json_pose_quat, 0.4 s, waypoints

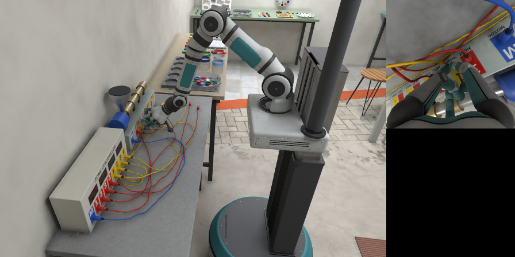R 667 -109 52, 72 -1 -70, 70 -1 72, 38, tips 0 28 100, 8 -4 147, 16 21 107, -17 21 107, -4 -6 145. Base. Camera 289 1096 872, 9 -82 -56, -99 -11 0
{"arm": {"position": [0.667, -0.109, 0.052], "rotation": [0.277, 0.654, 0.649, 0.274], "gripper": 0.038, "thumb": [0.000, 0.028, 0.100], "index": [0.008, -0.004, 0.147], "middle": [0.016, 0.021, 0.107], "ring": [-0.017, 0.021, 0.107], "little": [-0.004, -0.006, 0.145]}, "base": [0.000, 0.000, 0.000]}

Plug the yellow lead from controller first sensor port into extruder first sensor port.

{"arm": {"position": [0.663, -0.108, 0.047], "rotation": [0.272, 0.656, 0.650, 0.271], "index": [0.017, -0.006, 0.147], "middle": [0.016, 0.021, 0.108], "ring": [-0.016, 0.022, 0.108], "little": [-0.014, -0.010, 0.146]}}
